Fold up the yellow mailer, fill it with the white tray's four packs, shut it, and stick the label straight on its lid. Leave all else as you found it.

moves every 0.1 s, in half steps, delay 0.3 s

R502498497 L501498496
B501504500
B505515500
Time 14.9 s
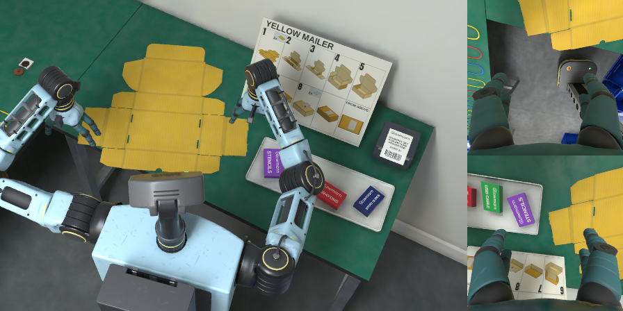C559 R533877506500600499404500527112t519434631i519566631m481566631r481434631e561851441 L404867486500600500597500474112t519566631i519434631m481434631r481566631e360844432

R498500499 L498500499 B509529500
B514542500
B516550500
B518554500
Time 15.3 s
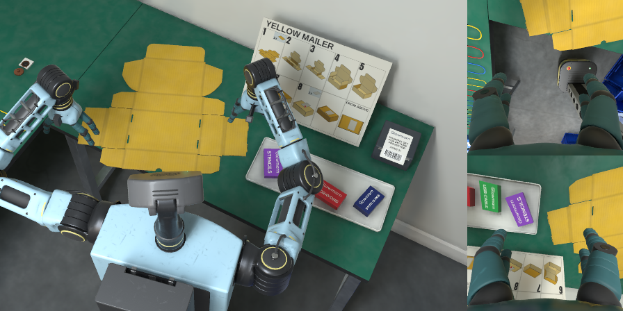C559 R529877509499600500404499527112t519434631i519566631m481566631r481434631e555851444 L400866488499600500597501474112t519566631i519434631m481434631r481566631e355844436

B517552500
B515546500
B511535500
B507522500
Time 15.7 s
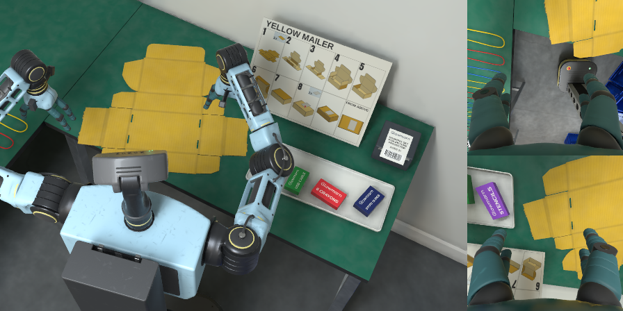C559 R509877522500600499404500527112t519434631i519566631m481566631r481434631e537851457 L380867502500600500597500474112t519566631i519434631m481434631r481566631e337844448

hold
hold
hold
hold
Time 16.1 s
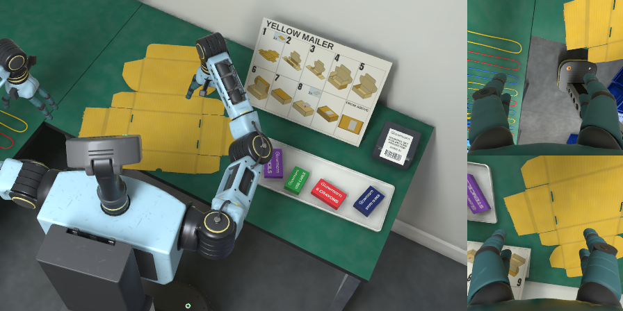C559 R500877528500600499404501527112t519434631i519566631m481566631r481434631e528851462 L371867508500600500597500474112t519566631i519434631m481434631r481566631e328844454

hold
hold
hold
hold
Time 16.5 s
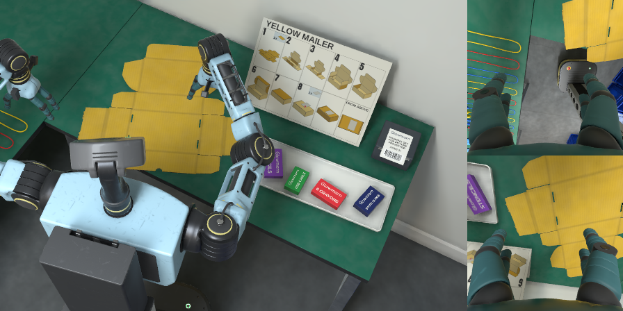C559 R500877528500600499404500527112t519434631i519566631m481566631r481434631e528851462 L372867507500600500597500474112t519566631i519434631m481434631r481566631e328845454

hold
hold
hold
R508508499501530498500e511494496 L520528513497524488500
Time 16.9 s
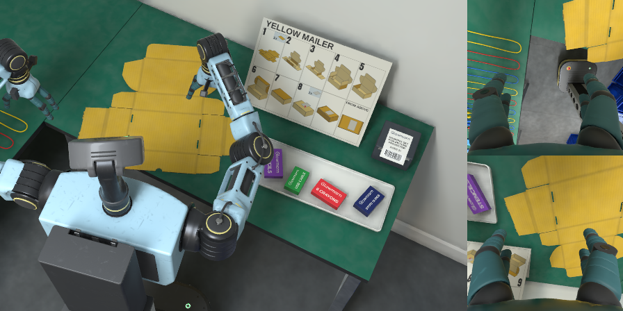C559 R501877528500600499404500527112t519434631i519566631m481566631r481434631e528851462 L372866507500600500597500474112t519566631i519434631m481434631r481566631e328844454

R518520499502560497500e522488494 L542556531494548475500
R531530499501586496500e533482490 L565576543492568468500e509386505
R538536497500598497500e537480488 L580580550495578468500e529356525
R545538495498602499500e538482484 L593576553499584472500
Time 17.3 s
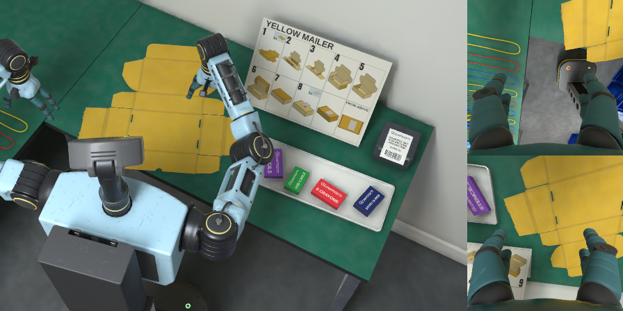C559 R501878528501600500407501537112t519434631i519566631m481566631r481434631e529851462 L374870509504600498594495465112t519566631i519434631m481434631r481566631e328843454

R550540491498604499500e535494484 L604570552504586475500
R554540489497604500500e532504485 L610562551509590482500
R557540486497602500500 L610556548511590489500
R559540483497602500500 L600548548515590497500
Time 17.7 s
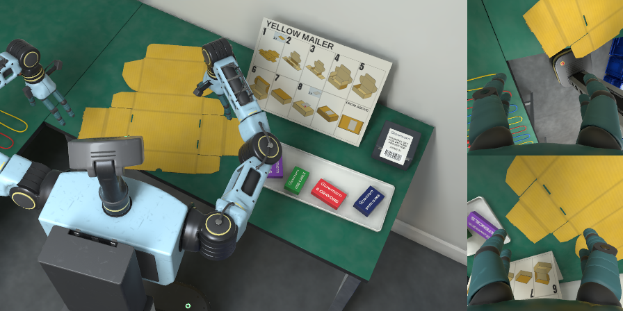C559 R507884528502600499438502579112t519434631i519566631m481566631r481434631e535848460 L386881517516598489570481431112t519566631i519434631m481434631r481566631e334821459

R559538483497598500500 L588540546516590505500
R545528485497574500500 L567532550520588513500
L547524550521582519500
L528514539516562518500
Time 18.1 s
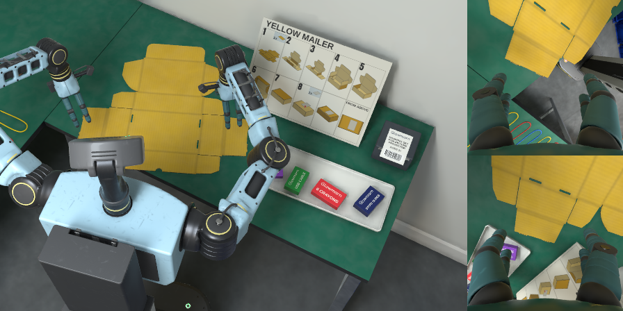C559 R516890526501600496487504599112t519434631i519566631m481566631r481434631e540851457 L401889524513598488531484406112t519566631i519434631m481434631r481566631e348814473

hold
hold
hold
hold
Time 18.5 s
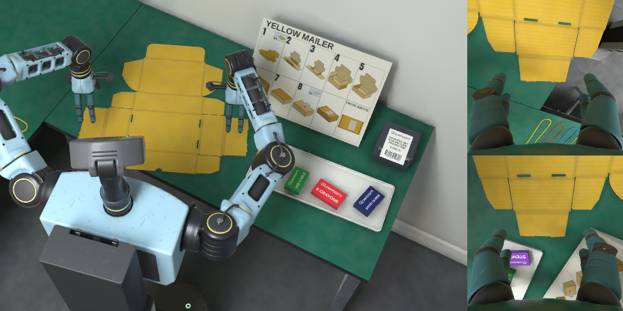C559 R519893525500600495506505600112t519434631i519566631m481566631r481434631e542853455 L407893531500600493496493400112t519566631i519434631m481434631r481566631e358812480

hold
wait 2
R501498496 L501498496
hold
hold
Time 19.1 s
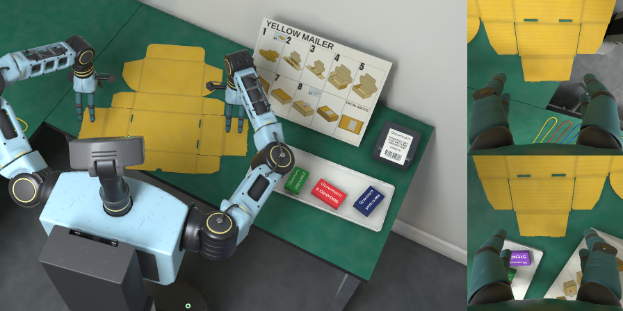C559 R519892524500600495506505600112t519434631i519566631m481566631r481434631e542853455 L407893532499600494494494400112t519566631i519434631m481434631r481566631e359812481

hold
R502532504 L500532503
R503566510 L501566511
R503598515 L502596517
R504608518 L502606520501500498500
R502600514500500500500 L502600514
R501586508 L501586508
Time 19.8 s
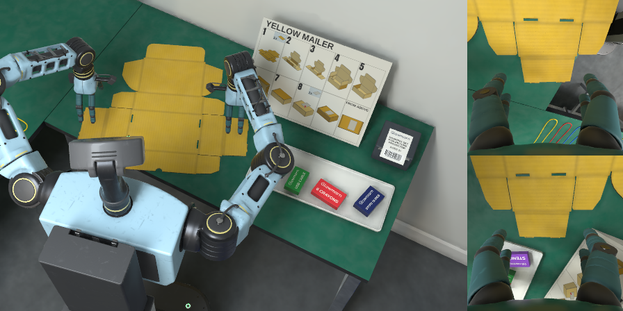C559 R519898525500600495506505600112t519434631i519566631m481566631r481434631e541855456 L407898532499600494494494400112t519566631i519434631m481434631r481566631e361814483

R500570500 L499570502
R501556493 L499556494503500500500
R500536480 L499536482
R500520467502500501500 L496520469
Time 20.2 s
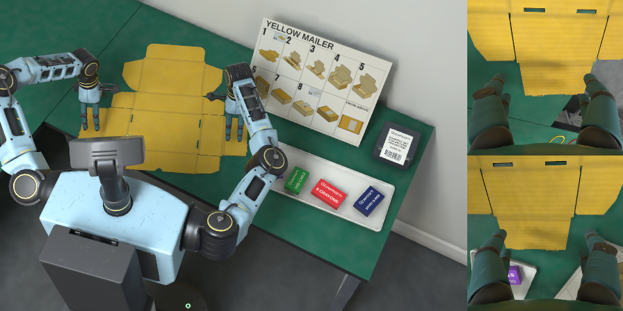C559 R519913528500600494506506600112t519434631i519566631m481566631r481434631e537861456 L407913535500600494494494400112t519566631i519434631m481434631r481566631e364820488

R494506452502504501500e539514472 L496506469500504500500
R488500445500508500500 L494500475500508500500
R483500441499512502500 L494498485500512500500
R480500438499514502500 L492500491500514500500
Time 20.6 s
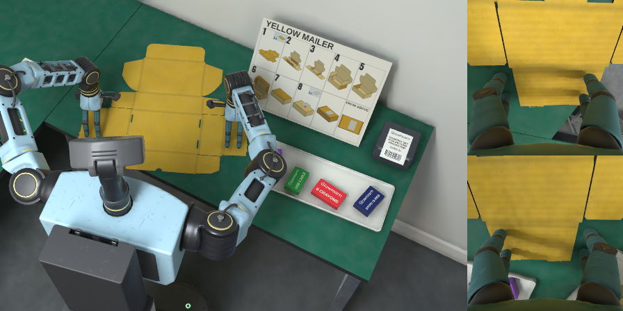C559 R519919525500600495506505600112t519434631i519566631m481566631r481434631e540864453 L407919533500600495494495400112t519566631i519434631m481434631r481566631e363821488

R480502438499514502500 L492500491500514500500
R478500437499514502500i500498501 L492500491500514500500
R478500437497514500500m500498501 L492498491500514500500i500503501
R478500437497514500500 L493498492500514500500
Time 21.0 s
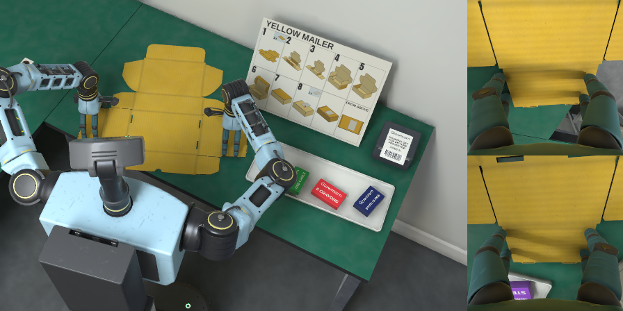C559 R517919517499600496512504599112t519434631i519567631m481567631r481434631e547866447 L406919531500600495488495401112t519566631i519432630m481434631r481566631e362821487

R478500437497514500500i500498501 L493498492500514500500
R480500438497514500500 L493500492500514500500i500504502
R480500438497514500500i500497501m500497501 L492500491499514502500
R480500438497514500500 L492500491499514502500i500505502
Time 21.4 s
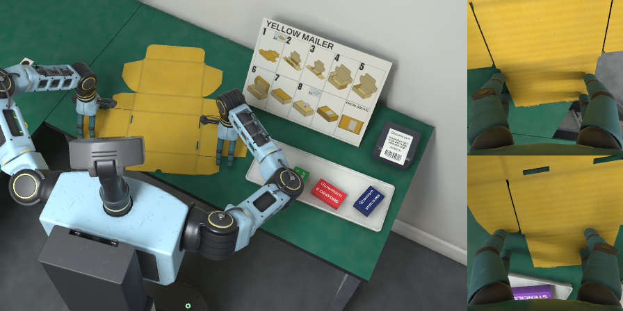C559 R513919508499600496519504598112t519434631i519567631m481567631r481434631e551869442 L405919530499600495480495402112t519566631i519432630m481434631r481566631e360821486

R478502437499514502500e518508474 L492500491499514502500
R477500439499514502500e518506474 L492500491500514500500
R478502437499514502500e517504475 L492500491500514500500i500505502
R478500437497516500500 L492500491500514500500i500505502m500502501
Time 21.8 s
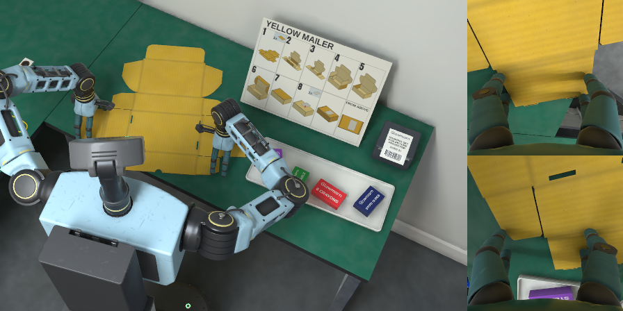C559 R510919499499600496527504596112t519434631i519566631m481566631r481434631e554870438 L403919529499600496473495404112t519566631i519432630m481433631r481566631e359821485

R478500437497514500500 L493500492499514502500
R479500440496514502500 L493500492499514502500m500503501
R479500440496514502500 L493500492499514502500
R479500440499514502500m500501500 L492500491499516502500m500503501
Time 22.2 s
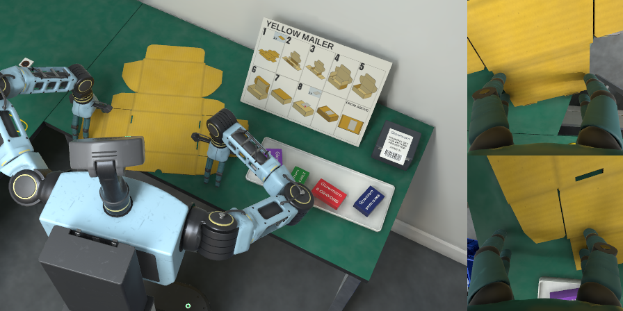C559 R507919490499600496534504594112t519434631i519566631m481566631r481434631e557871433 L402919528499600496466496406112t519566631i519434631m481432630r481566631e358821485

R477500439499514502500 L492502491499516502500m500503501
R479498443499514502500 L493500492497514500500
R487490462 L497490498497510500500
R496482482i500497501 L502482504
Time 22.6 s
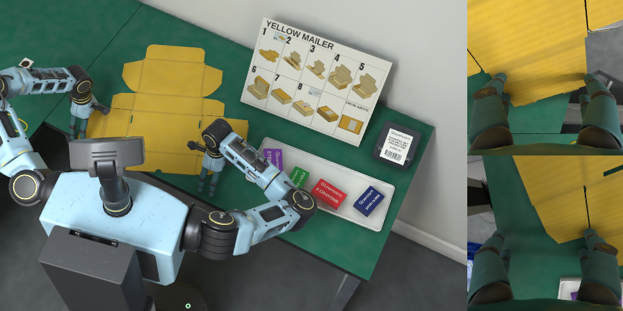C559 R503919480498600496542504591112t519434631i519566631m481566631r481434631e559872429 L401919527498600496458496409112t519566631i519434631m481433631r481566631e357821484

R501482496i500498501 L503482505i500504501
R502486501i500501500 L505486504i500499500m500499500
Li500497499
hold
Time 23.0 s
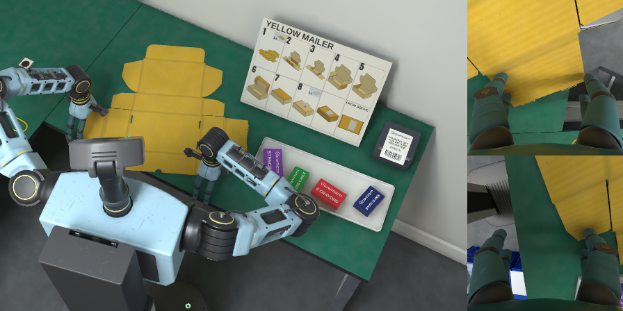C559 R501917475497600496546505589112t519434631i519564632m481566631r481434631e560872428 L401917527498600495454495411112t519566631i519437632m481435631r481566631e356821484

hold
R501500498
R502496501 L500496497
R507480513500498500500 L500482500
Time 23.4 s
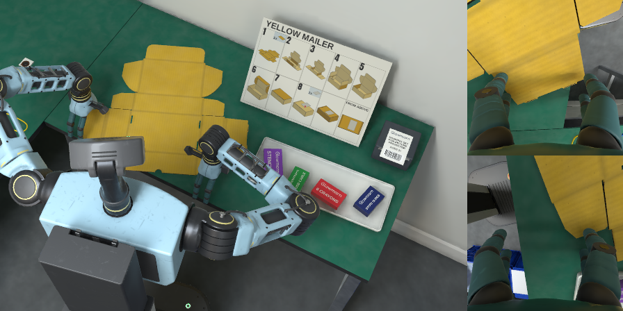C559 R501916476497600495546506589112t519434631i519566631m481566631r481434631e560872428 L401916528498600495454495411112t519566631i519435632m481434631r481566631e357821484

R512466533500492500500 L502470501500496500500
R524468570501484498500 L507468508500484500500
R535480601500476500500 L513478513500472500500
R544494626501470498500 L518490519500464500500
R548500640500468500500 L521500524500458500500
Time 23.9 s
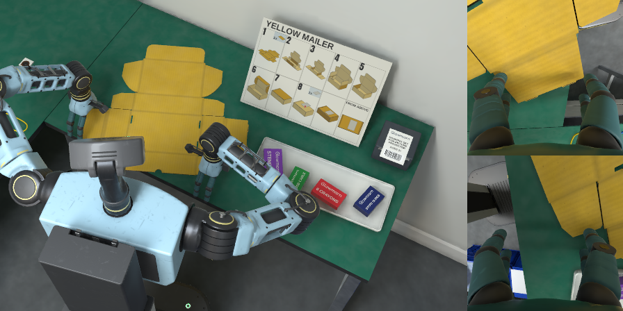C559 R502913478497600495544506590112t519434631i519566631m481566631r481434631e559871431 L401914528498600495455495411112t519566631i519435632m481434631r481566631e356819483

R550502644501466498500 L523504526500456500500
R550504644503466500500 L523506523502456501500
R550504644504466498500 L518510516503462500500
R548506640504468498500 L513516510503472500500
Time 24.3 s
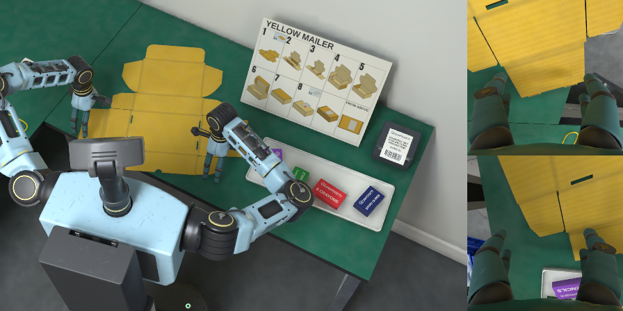C559 R509912497498600494530507595112t519434631i519566631m481566631r481434631e553868440 L404912531499600495472494404112t519566631i519435632m481434631r481566631e360819485

R539514612504474498500 L506522505501484498500
R529524576504480498500 L503528500
R518534539 L501530496
R510540516 L502528494
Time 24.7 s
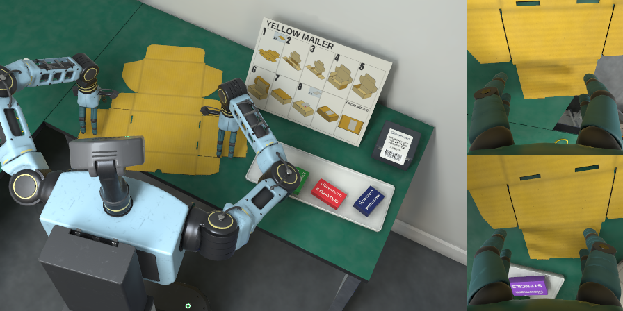C559 R516913519498600493513507599112t519434631i519566631m481566631r481434631e542863452 L406914534499600495491495401112t519566631i519435631m481434631r481566631e363820487

R505532504 L502520494
hold
hold
hold
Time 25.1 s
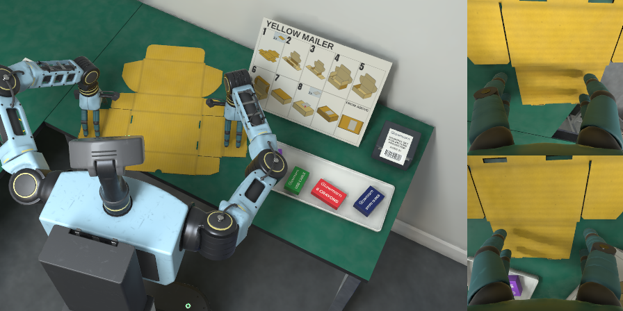C559 R519918526499600494507506600112t519434631i519566631m481566631r481434631e538863455 L407919534500600495493495400112t519566631i519435631m481434631r481566631e364822488

hold
R501502488e508498496 L499502492
R500502480e517498491 L496502482m500501500
R501502473i500500499m500499500e523500487 L497502475
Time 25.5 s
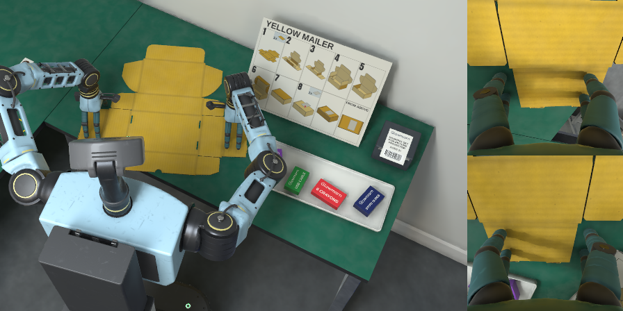C559 R519919526499600495506505600112t519434631i519566631m481566631r481434631e538864455 L407919534500600496493496400112t519566631i519434631m481433631r481566631e364822488

R498502470m500498500e522506482 L497500472i500501500
R492502461499504502500i500498500 L496500476499504502500m500503501
R487500452499508502500i500498501 L495500483497508500500i500503501m500504501
R482500445497512500500i500497501m500497501 L493500489497512500500
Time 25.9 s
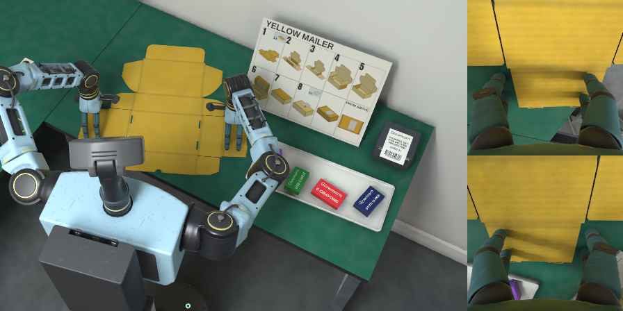C559 R519919524500600495506505600112t519434631i519568630m481568631r481434631e542864452 L407920532500600496493496400112t519566631i519432630m481432630r481566631e362821487

R481500440497514500500i500496502 L493500492497512500500i500504501
R480500438497514500500m500497501 L492500491499514502500m500504502
R478500437499514502500i500496502m500496502 L492500491499514502500i500504502
R477500439499514502500i500495502 L492500491499514502500i500504502
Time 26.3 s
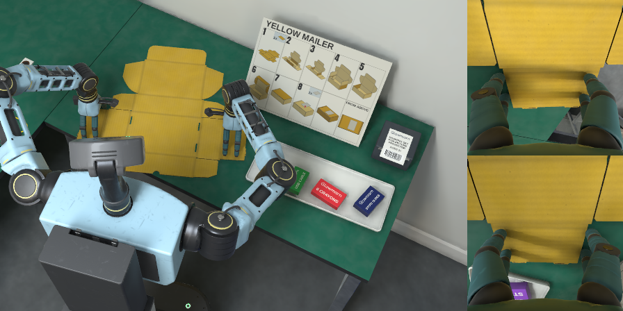C559 R517920518499600496510504599112t519434631i519568630m481567630r481434631e546866448 L406920530500600496489496401112t519566631i519432630m481433630r481566631e361821487

R477500439497514500500 L493500492499514502500m500504502
R479500440497514500500 L493500492498514499500m500504502
R479500440497514500500i500496502 L493502492498514499500i500504502
R480500438497514500500 L492502491498516499500i500504502
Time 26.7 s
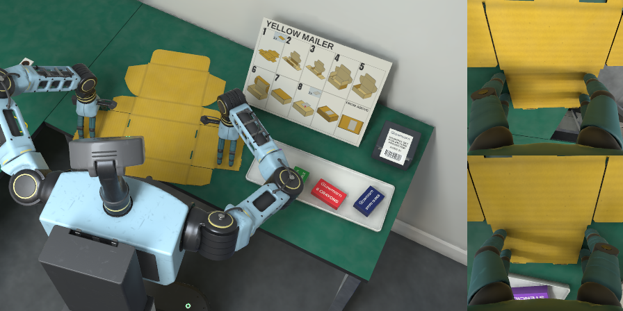C559 R514919509499600496518504598112t519434631i519567631m481566631r481434631e551868443 L405919529499600496482496402112t519566631i519433631m481433631r481566631e360821486

R478502437497514500500i500496502 L492502491499516502500
R478502437497514500500 L492502491499516502500
R477502439497516500500 L493502492499514502500i500505501
R477500439496516502500 L493502492497514500500m500505501
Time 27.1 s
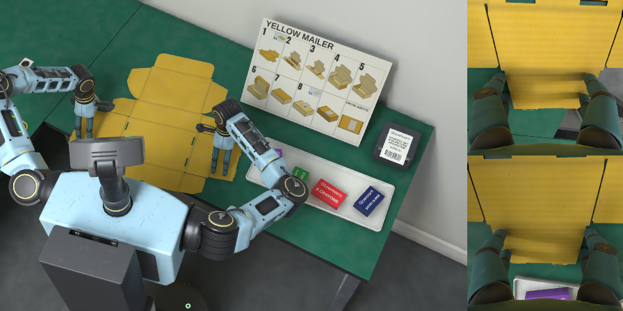C559 R511919500499600496525504597112t519434631i519567631m481566631r481434631e554870438 L403919528499600496475496403112t519566631i519433631m481433631r481566631e359821485

R477500439496514502500e516504477 L492500491497514500500
R480500438498514503500i500495502 L492500491497516500500
R480502438499514502500i500495501 L492500491499516502500m500504502
R480502438497514500500 L492502491499516502500
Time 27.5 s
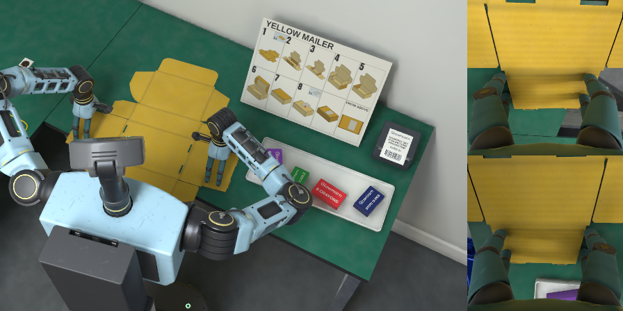C559 R507919491499600496533504594112t519434631i519567631m481566631r481434631e556872434 L402919528499600496468496405112t519566631i519434631m481434631r481566631e358821485

R477502439497514500500 L493502492499514502500
R477500439497514500500 L493502492497514500500m500503501
R479500443497514500500 L493500492497514500500i500503502
R487490462m500498500 L497490498i500502502m500503501
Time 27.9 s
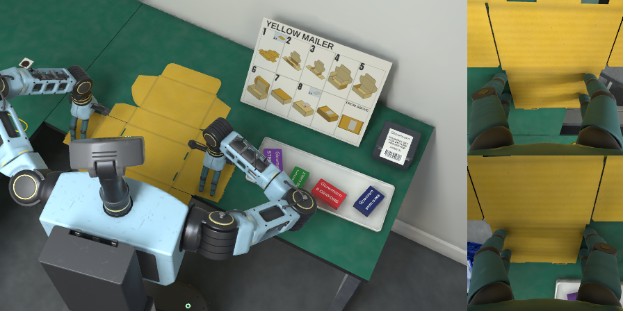C559 R504919482498600496540504592112t519434631i519565631m481566631r481434631e559872430 L401919527498600496460496408112t519566631i519435631m481435631r481566631e357821484

R495482483 L500482503
R500480497i500497501m500499500 L503482505
R502486501499502502500i500500501m500502500 Li500500499m500499500
Ri500503500 Li500498499m500498499
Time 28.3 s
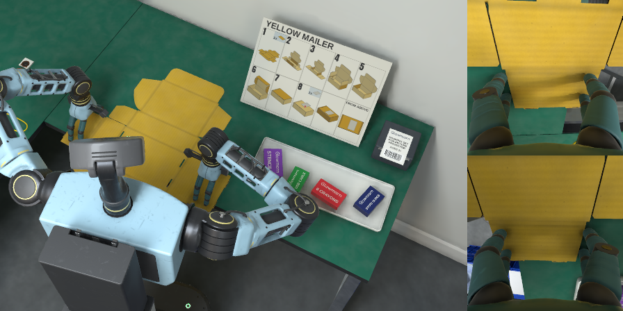C559 R501919475498600496545504589112t519434631i519564631m481564632r481434631e560873427 L401919527498600496455496411112t519566631i519435632m481435632r481566631e356821484

R501498498i500503499 L501496498m500497499
Li500498499m500498499
Ri500501499
R501492498t500506500i500495500m500494500r500506500 L500492497t500495500i500504500m500504500r500495500
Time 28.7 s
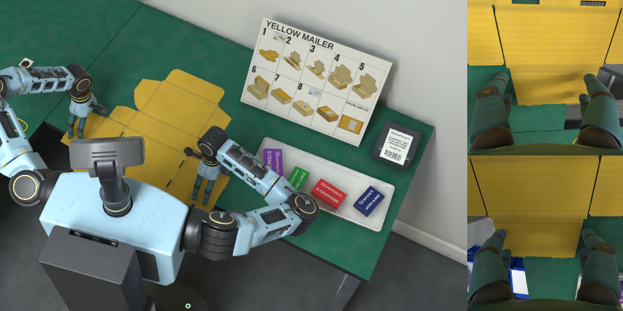C559 R501917475497600495546505588112t519434631i519565632m481566631r481434631e560873428 L401917527498600495454495411112t519566631i519435632m481435632r481566631e357821484

R501460498t500512500i500488500m500488500r500512500e504480511 L500460497i500504500m500505500
R494432501503496500500t500512500e508460522 L496424502501496498500t500495500i500504500r500495500
R465444506515474504500t500511499i500489499m500490499r500511499e502466527 L470400525509474492500t500496500i500504500m500504500r500496500
R433480511529450508500t500511499i500490499m500490499r500511499e490488525 L440396550514448483500t500498500i500502500m500502500r500498500
R402512512541430512500t500512500i500489500m500489500r500511500e481512521 L414402567517428475500t500494501i500509502m500509502r500490502
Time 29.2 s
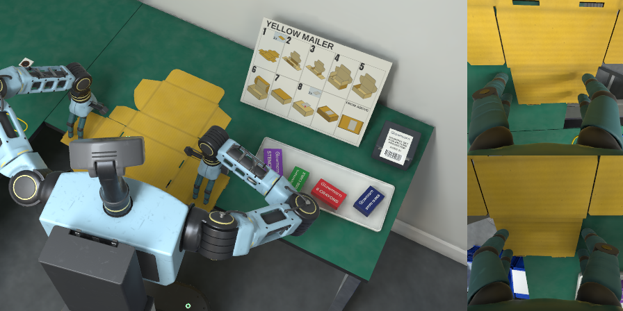C559 R501914475497600495546506588100t519442631i519558632m481559632r481442632e560870429 L401914527498600495454495411108t519562631i519438632m481438631r481562631e355819482

R386522512547422514500t500513500i500488500m500489500r500512500e475526516 L399408571518416468500t500499500i500502500m500502500r500499500
R378516506552418515500t500513500i500488500m500488500r500513500e471536511 L392414563516414464500t500494501i500509502m500509502r500490502
R375506501553418516500t500512500i500488500m500489500r500512500 L391422554514412460500t500501500i500497499m500497499r500503499
R372494491558418517500t500512500i500488500m500489500r500512500 L393430543510414455500t500502500i500497499m500497499
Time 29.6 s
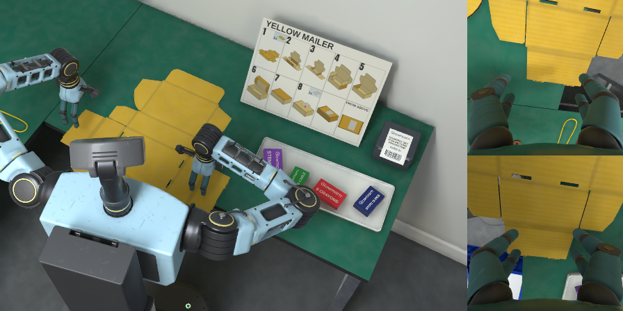C559 R492911477493599508524494597074t519456631i519546631m481547631r481454631e558870433 L393899535507600503478504403098t519557632i519443632m481443632r481556632e345819473

R370482484560420517500t500505500i500488500m500488500r500512500 L394440534507416452500t500503499i500496498
R369468479562422518500t500505500i500495500m500490500r500505500 L398452526504418447500t500502499m500498499
R370456471565424518500i500495500m500495500r500505500 L403464520500420444500
R373442464566426519500i500497499m500497499 L412476515497424439500
